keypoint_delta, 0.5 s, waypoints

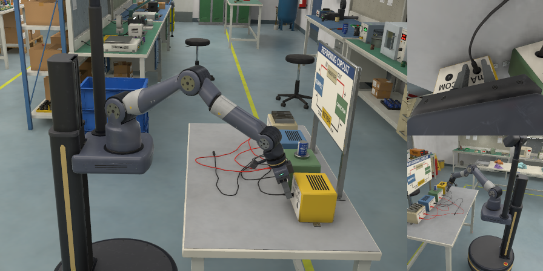R 324 799 1496, 37 93 0, -2 0 100, 30. Base. Camera 853, 1 37 93, 100 -3 0

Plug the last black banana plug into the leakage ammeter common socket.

R465452519506500512491500511
